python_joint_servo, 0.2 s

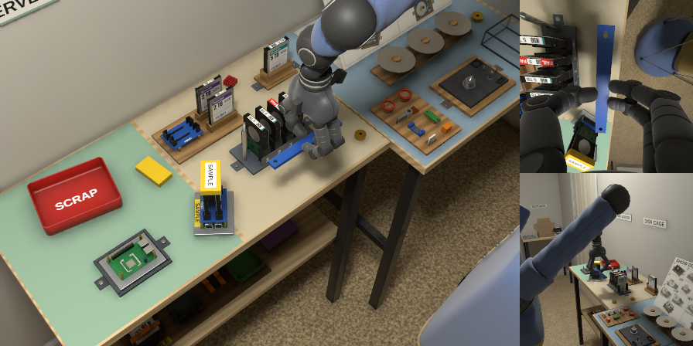R joints 130 8 -103 114 -67 33 13, 557 141 137, 1 0 -100, -100 -8 -1, 14, tips 0 -24 159, 15 12 161, -15 12 161. Torso joints 443. Camera -95 732 1170, 50 -36 -79, -58 -81 0
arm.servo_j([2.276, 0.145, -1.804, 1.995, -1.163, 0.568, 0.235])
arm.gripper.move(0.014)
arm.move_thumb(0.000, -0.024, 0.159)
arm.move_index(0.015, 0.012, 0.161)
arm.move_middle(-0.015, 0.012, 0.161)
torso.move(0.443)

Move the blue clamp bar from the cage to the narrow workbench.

arm.servo_j([2.211, 0.134, -1.831, 2.034, -1.128, 0.482, 0.284])
arm.gripper.move(0.000)
arm.move_thumb(0.000, -0.016, 0.155)
arm.move_index(0.015, 0.004, 0.156)
arm.move_middle(-0.015, 0.005, 0.157)
